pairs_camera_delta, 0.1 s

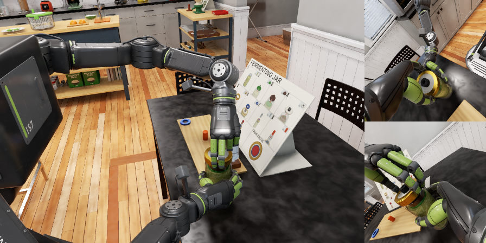R 103 152 766, 9 -25 97, 100 -2 -9, 69, tips 15 5 124, 21 89 126, 4 90 126, -13 91 122, -28 87 109. L 99 90 732, 7 86 50, 13 -50 85, 69, tips 14 -5 125, 24 -89 126, 6 -89 125, -10 -43 56, -22 -42 51. Base. Camera 610, -7 -87 -50

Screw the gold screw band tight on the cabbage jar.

R: position x=+0 y=+0 z=+0 rotation rx=+0.1 ry=-0.2 rz=+0.1 grip=-15 thumb thumb_x=+0 thumb_y=+28 thumb_z=-3 index index_x=-1 index_y=-13 index_z=+0 middle middle_x=+0 middle_y=-9 middle_z=+0 ring ring_x=+0 ring_y=-5 ring_z=+0 little little_x=+0 little_y=+1 little_z=+0 | L: position x=-1 y=+1 z=+0 rotation rx=+1.8 ry=+22.5 rz=+13.0 grip=-15 thumb thumb_x=+2 thumb_y=-25 thumb_z=-2 index index_x=-1 index_y=+12 index_z=+0 middle middle_x=+0 middle_y=+16 middle_z=-2 ring ring_x=+0 ring_y=+1 ring_z=+0 little little_x=+0 little_y=+0 little_z=+0 | base forward=+0 left=+0 turn_left=+0.0
